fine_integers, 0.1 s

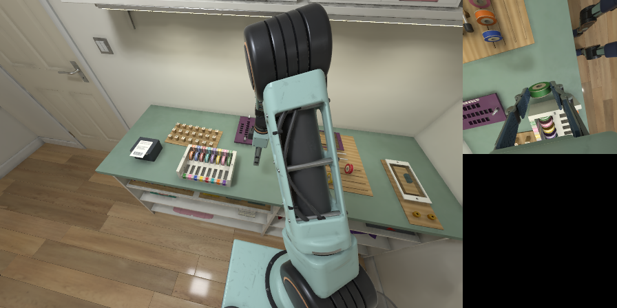R 491 130 946, 2 -1 -100, -100 0 -2, 52. Base. Camera -5 151 1564, 62 13 -78, 20 -98 0
49134,13021,94568,-22159,22112,-364,5196,0,0,0

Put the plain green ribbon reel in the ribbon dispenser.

48215,18078,94550,-22028,22043,-467,4272,5,-1,0
